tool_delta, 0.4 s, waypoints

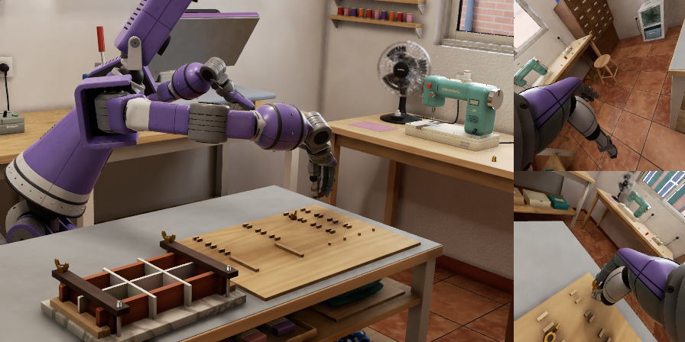R 190 588 1918, -1 100 -1, 39 1 92, 7, tips 15 34 124, 21 57 126, 4 56 125, -12 50 122. L -24 534 2407, 0 100 0, -99 0 -10, 96, tips 15 12 123, 21 -106 124, 4 -106 125, -13 -107 122. Base. Camera 654, 1 27 96, 100 -4 0

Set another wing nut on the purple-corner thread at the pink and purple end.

R501497499500500500493t501511497i499492497m500497499r500500500 L502502498500500500500 B446457466
